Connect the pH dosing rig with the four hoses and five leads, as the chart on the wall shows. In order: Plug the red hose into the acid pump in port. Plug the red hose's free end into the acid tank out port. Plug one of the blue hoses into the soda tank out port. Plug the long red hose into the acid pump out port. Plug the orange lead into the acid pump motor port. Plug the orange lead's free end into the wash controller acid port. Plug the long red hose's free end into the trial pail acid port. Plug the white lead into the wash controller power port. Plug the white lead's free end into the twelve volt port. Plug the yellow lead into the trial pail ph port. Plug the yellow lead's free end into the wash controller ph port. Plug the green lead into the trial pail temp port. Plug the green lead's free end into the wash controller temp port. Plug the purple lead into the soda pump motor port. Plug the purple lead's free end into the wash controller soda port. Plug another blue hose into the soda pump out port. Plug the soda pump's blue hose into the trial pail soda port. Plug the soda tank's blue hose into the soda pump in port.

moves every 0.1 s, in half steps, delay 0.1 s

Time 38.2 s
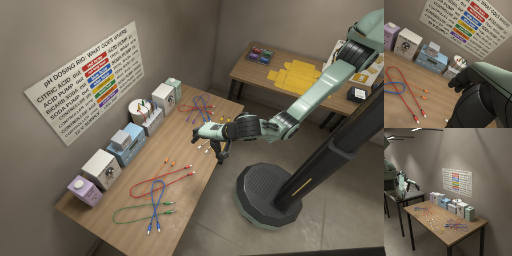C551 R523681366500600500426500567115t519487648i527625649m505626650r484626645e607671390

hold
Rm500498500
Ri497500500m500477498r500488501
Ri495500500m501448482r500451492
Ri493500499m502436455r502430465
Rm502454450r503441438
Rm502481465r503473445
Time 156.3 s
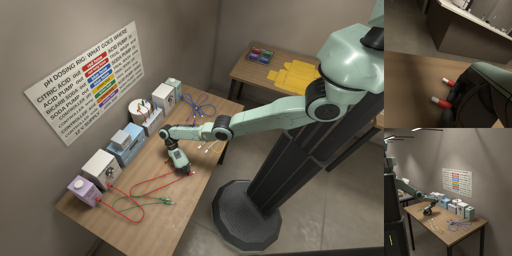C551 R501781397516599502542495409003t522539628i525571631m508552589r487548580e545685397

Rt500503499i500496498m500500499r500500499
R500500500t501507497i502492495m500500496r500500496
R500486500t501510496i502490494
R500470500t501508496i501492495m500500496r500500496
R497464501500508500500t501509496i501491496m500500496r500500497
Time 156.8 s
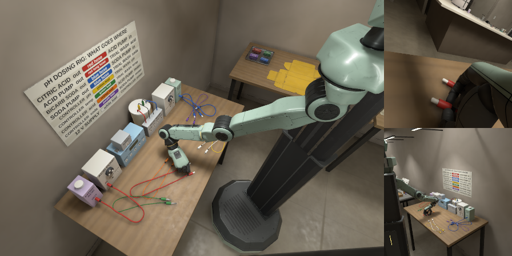C551 R501779397516599502542495409001t522540627i525568630m508552586r487548576e548688396

R495466502500520500500t501509497m500500496r500500497
R486470508501538503500t501508497m500500496r500501497
R479472511505556504500i501492496m500500496r500501497
R486476514503570503500m500500496r500501497
R498478516500576500500
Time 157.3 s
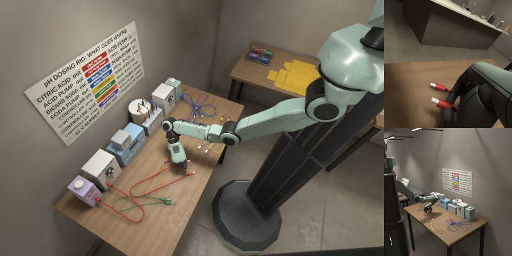C551 R498771399515599500515498401001t522541628i524568630m508552580r487549572e557695397

R511478515496578499500m500501498r500501497
R522480515494576500500
R524482509495572502500
R520484503500568504500m500501499r500502499
R514486497507566505500
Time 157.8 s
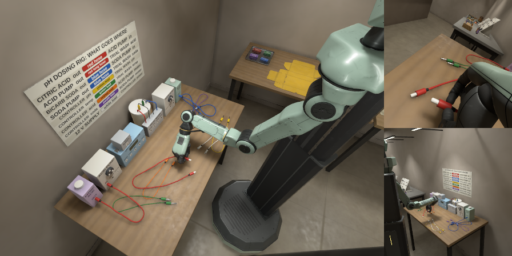C551 R501765402510599488446495416001t522541628i524568630m508553577r486550568e580709393

R504486489514568503500
R499488485518566503500
R497490486518556503500
R496492488515544501500
R496494494509524499500
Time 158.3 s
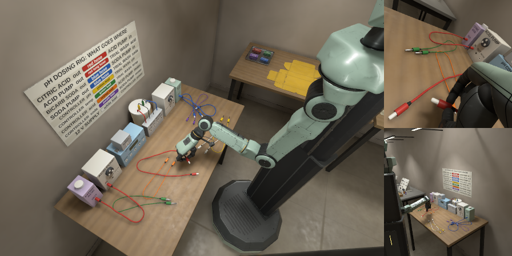C551 R502761399502600498406501466001t522541628i524568630m508554576r486552567e604716378

hold
hold
R500502500
hold
hold
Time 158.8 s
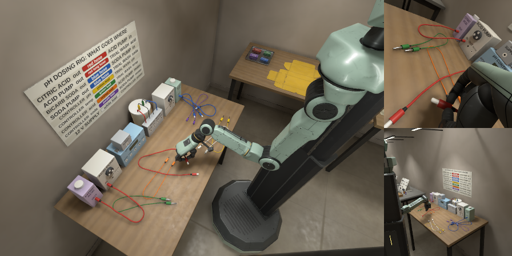C551 R501761399502600500404502472001t522541628i524568630m508554576r486552567e605716377

B503500497
B512500490
B523500481
B534499473
R494502498 B543499465
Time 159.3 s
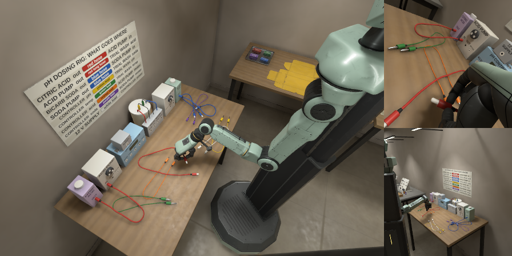C551 R498760401502600500403502475001t522541628i524568630m508554576r486552567e600716375

B550498460
B554498456
R499502502 B555498455
B555498455
B552498457
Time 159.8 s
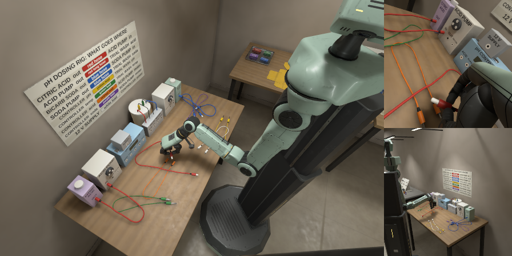C551 R477761409502600500400502490001t522541628i524568630m508554576r486552567e575716368

B547498462
B539499468
B529499476
B518499485
R504496500 B508500494
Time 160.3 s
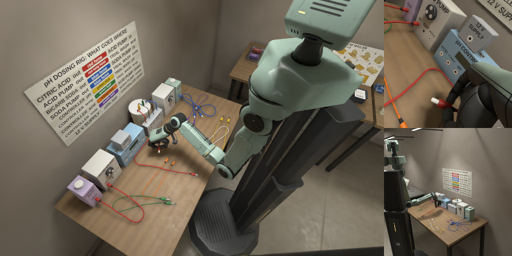C551 R461761419502600500400502504001t522541628i524568630m508554576r486552567e552716365

hold
R503498499
hold
hold
hold
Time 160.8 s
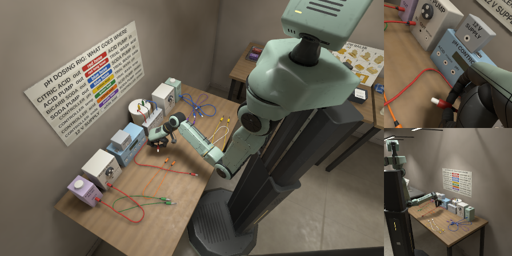C551 R460761420502600500400502505001t522541628i524568630m508554576r486552567e550716365

R490498492497510497500
R483498483495522492500
R472496472490534488500
R462496464485542484500
R460496459484548486500
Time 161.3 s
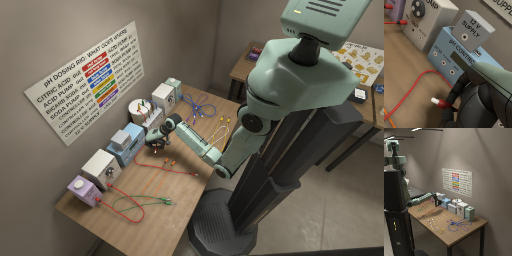C551 R456760416507600494402508521001t522541628i524568630m508554576r486552567e548716365

R460494457483552487500
R462492454483552489500
R463488450483552494500
R465488446484554498500
R467488445485556499500
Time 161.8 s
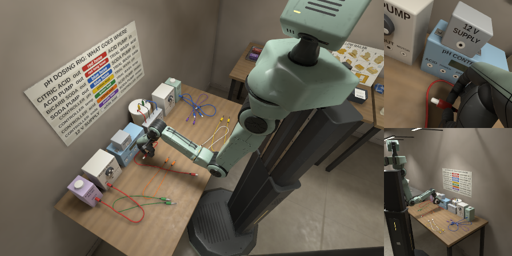C551 R446758403510596473425525561001t522541628i524568630m508554576r486552567e541715366

R468488443487556501500
R470490444489554502500
R472494443489556502500
R473502441489558502500
R475508442489558500500
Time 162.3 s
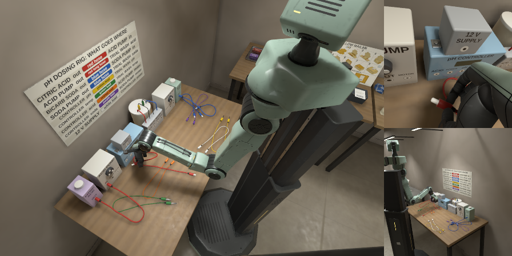C551 R436755387491592461465533588001t522541628i524568630m508554576r486552567e537715363

R476512444487558500500
R478518445487558501500
R480522445489558502500
R480526445489556502500
R479528447489556502500
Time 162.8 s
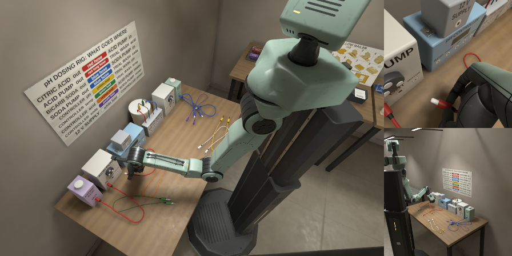C551 R429760371468587463516543589001t522541628i524568630m508554576r486552567e531713359

R482526457490546503500
R485522473492534504500
R486524491495518502500
R484526503
R490520505
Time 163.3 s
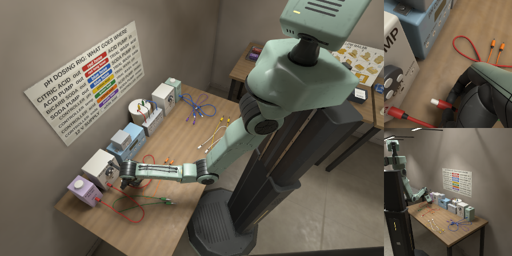C551 R424767361454584472545550574001t522541628i524568630m508554576r486552567e525711356

hold
hold
R502498501500502500500
hold
hold
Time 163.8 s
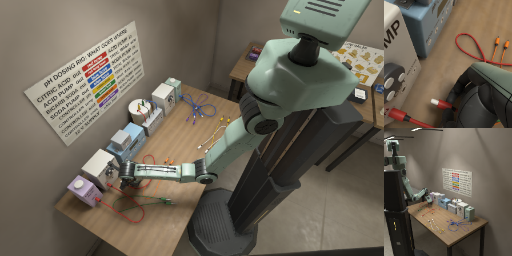C551 R422769362453584472546550573001t522541628i524568630m508554576r486552567e524711356

hold
R482502508498500495500t503508497
R464504516493500489500
R457504523492500488500
R460506521493500489500
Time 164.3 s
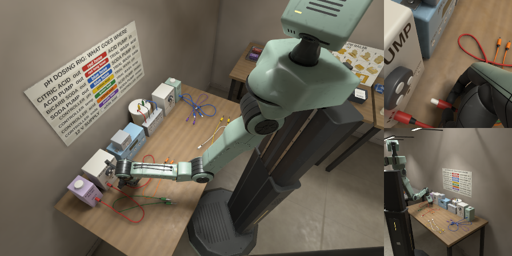C551 R417770364458585469548550572001t523540628i524568630m508554576r486552567e514707358

R468502518496500494500
R479498511
R489498507500500500500
hold
R500500500
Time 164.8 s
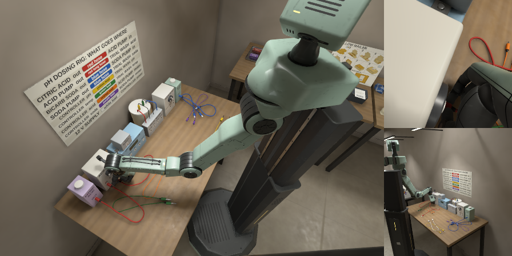C551 R411771368461586466550550570001t523540628i524568630m508554576r486552567e507703359

hold
hold
R497500501
R494500504
R489500507
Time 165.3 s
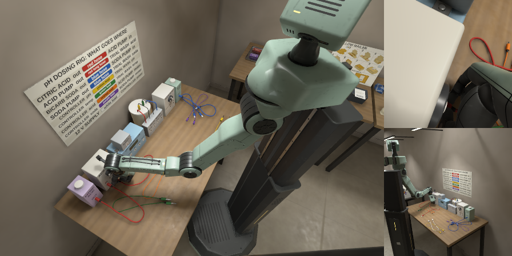C551 R411771368461586466550550570001t523540628i524568630m508554576r486552567e507703359

R485500507
R490498505
hold
R497498503
hold
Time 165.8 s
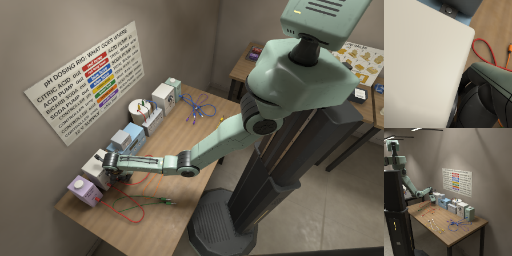C551 R409771369461586467550550570001t522541628i524568630m508554576r486552567e504702360

Rt503510496i502490495r500499501
Rt503516492i503484491m500499501
R495498502t504520490i504481489
R492498505504506506500t504521490i503480488
R485496505507510509500i503480488m500501499
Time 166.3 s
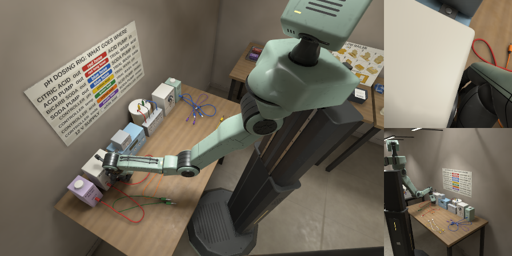C551 R409771369461586467551550570000t521541628i525568630m508553577r486551568e504702360

R483494506508512512500
R479490509510512514500t506520489r500501499
R480492508510510514500
R478490509508508512500
R474490512505504508500
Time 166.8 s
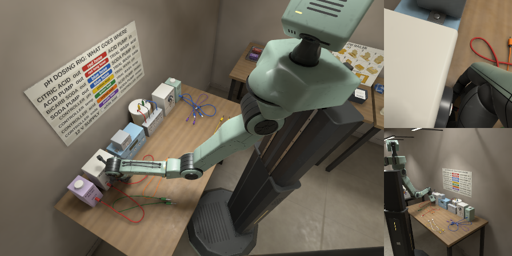C551 R407770370449583478552550569000t519542628i524568631m508554576r486552567e507703358

R470490512t506520489
R467490513
R465490515
R470490512
hold
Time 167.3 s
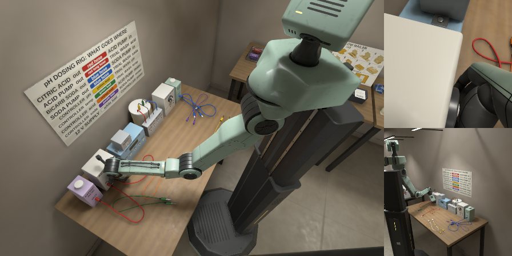C551 R404770371448583480553550569000t515543627i524568631m508554576r486552567e506703358

hold
R490496503t505510496i502489494
R503502499t500500499i500499500
R505504498t500499500i500501500
hold
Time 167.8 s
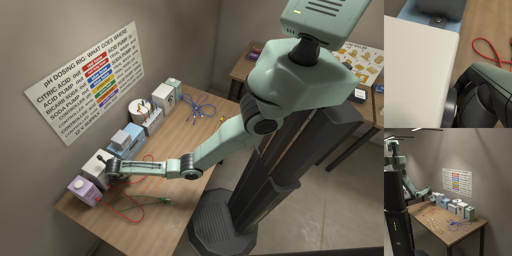C551 R405770371446582481552550569001t515541627i524568631m508554576r486552567e508704358

R501502496t500500499i500501500
Ri500501500
Rt500496500i499505500m500500501r500500501
Rt504492501i499510499m500499506r500498505
Rt506492502i499509499m500499507r500499506
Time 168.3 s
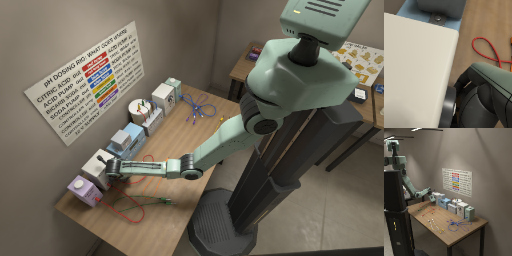C551 R405770371447582480552550569006t516538627i524573631m508554576r486552568e508704358

Rt505497501i499504499m500500507r500499506
Rt503501501m500500507r500499506
Ri500499500m500499506r500498505
Rr500498505
hold
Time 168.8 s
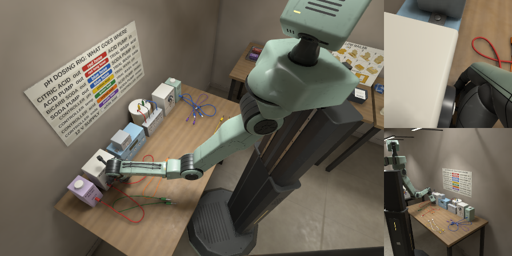C551 R405770371447582480552550569013t522534629i523579630m508553588r487549578e508704358

Rm500500501
Rm500500501
R508490501
R521478501i500499500
R537472499
R549468495
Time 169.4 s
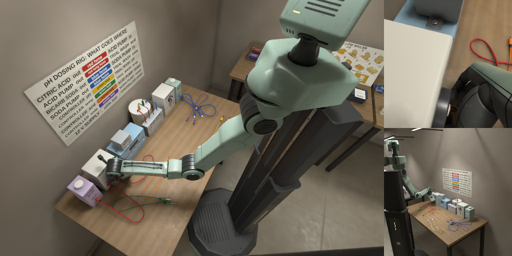C551 R407768371447582480552550569012t522534629i523579630m508552589r487548580e510705358

R550468493
R543474495
R537482505501492498500
R538488518503482497500
R551490534504468495500
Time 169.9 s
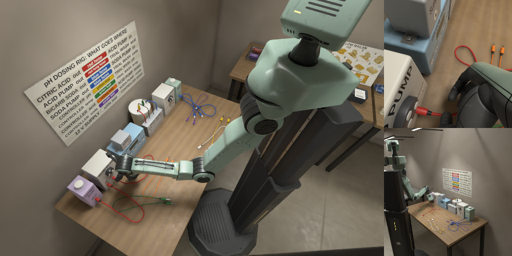C551 R419760371447582479550550571012t522534629i523578630m508552589r487548580e522710358

R567488549507456494500
R575486556508452495500
R575488556508448495500
R575492551508446495500
R572496546508446496500
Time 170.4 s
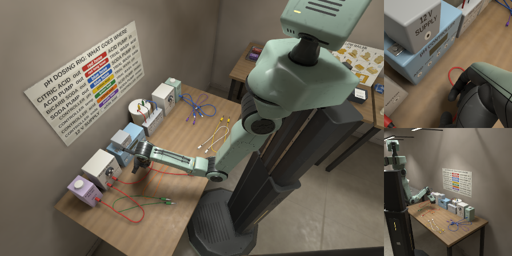C551 R440757385465587465515542589012t522534629i523578630m508552589r487548580e543716361

R570498541507448498500
R570500537507448498500
R567504531507446498500
R564506528507448498500
R565506526506448500500
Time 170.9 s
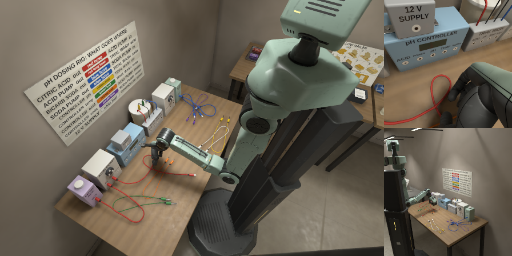C551 R458757394485589458474537589012t522534629i523578630m508552589r487548580e555717359

R566506524504446500500
R566506523507446498500
R564502524507446498500
R566500524507448498500
R566498524509448499500
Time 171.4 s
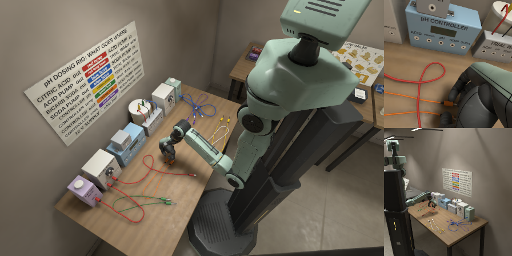C551 R479758402508592462430533563012t522534629i523578630m508552589r487548580e563717354

R569494526511448500500
R572490529511448500500
R574486530513448500500
R575482532515446501500
R575480532514448503500
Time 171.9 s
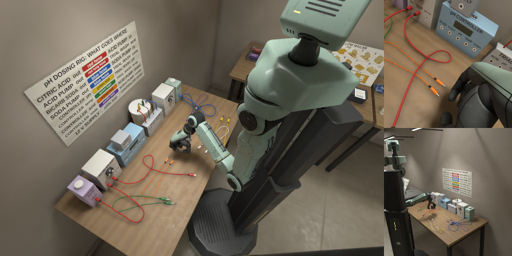C551 R498756410521595478408527529012t522534629i523578630m508552589r487548580e563717351

R566482529512456502500
R554486522510464502500
R531490514506478500500
R511496506503492499500
hold
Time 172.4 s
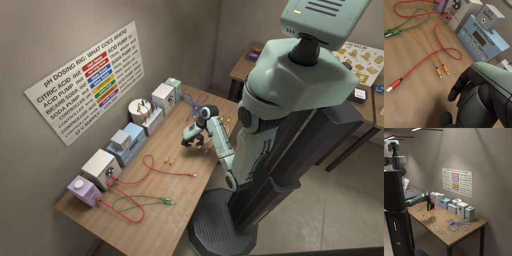C551 R514752417522597496402522496012t522534629i523578630m508552589r487548580e561717350

hold
R500500500 B500500502
B499500507
B498500515
B497500523
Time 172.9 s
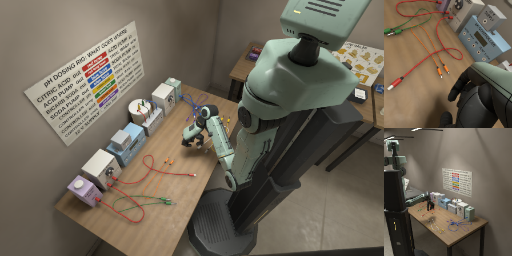C551 R513752417523597496403523495012t522534629i523578630m508552589r487548580e561717351

B497500531
B496500538
B495500545
B494500551
R501500498 B493500556
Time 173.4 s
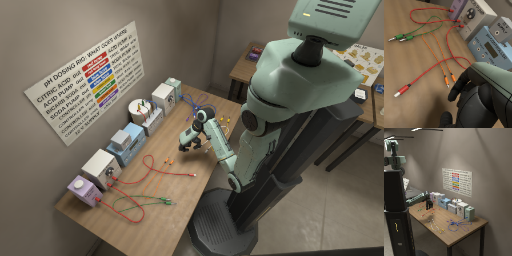C551 R509752409523597499404523483012t522534629i523578630m508552589r487548580e565717349

B493500560
B492500563
B492500565
B492500566
B493500565
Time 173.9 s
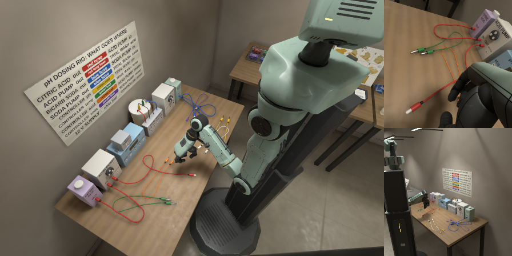C551 R504752393523597505411523461012t522534629i523578630m508552589r487548580e572717348

B493500564
B493500561
B493500558
B493500553
B494500548
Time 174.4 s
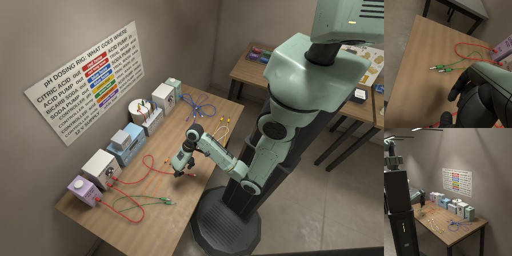C551 R502752375521597510423523441012t522534629i523578630m508552589r487548580e579717348

B495500542
B496500534
B497500526
B498500518
R499500502 B498500510
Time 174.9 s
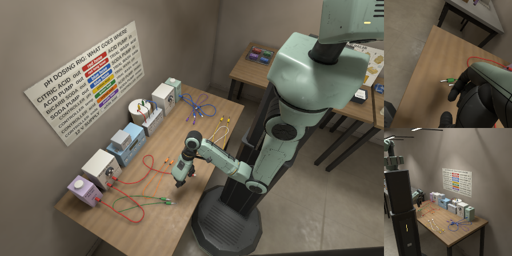C551 R503752364519597513432523430012t522534629i523578630m508552589r487548580e584717349

hold
hold
hold
hold
R500482500 B500500500
